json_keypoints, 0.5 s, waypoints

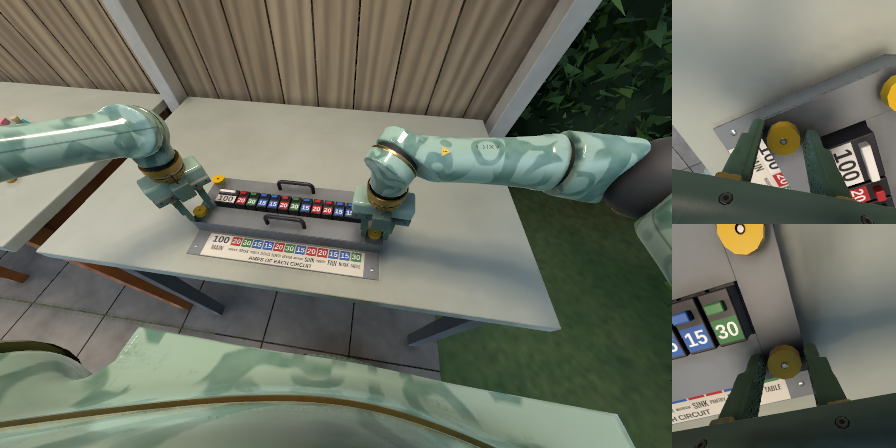R 415 -35 60, 0 0 -100, -3 -100 0, 38. L 412 385 61, -1 0 -100, 80 -60 -1, 39. Base. Head 9 56. Camera 140 11 491, 55 9 -83, 15 -99 0
{"right": {"points": [414.8, -35.1, 179.8, 416.4, -5.5, 59.9, 414.4, -63.8, 59.7]}, "left": {"points": [413.3, 385.0, 181.2, 435.7, 367.7, 61.0, 388.6, 403.2, 61.5]}, "base": [0.0, 0.0, 0.000], "head": [0.155, 0.983]}

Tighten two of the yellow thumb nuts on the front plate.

{"right": {"points": [415.3, -35.4, 180.6, 390.5, -21.0, 60.4, 441.5, -49.3, 60.7]}, "left": {"points": [412.9, 384.6, 180.9, 437.8, 397.7, 60.6, 384.9, 371.7, 61.3]}, "base": [0.0, 0.1, 0.000], "head": [0.152, 0.982]}
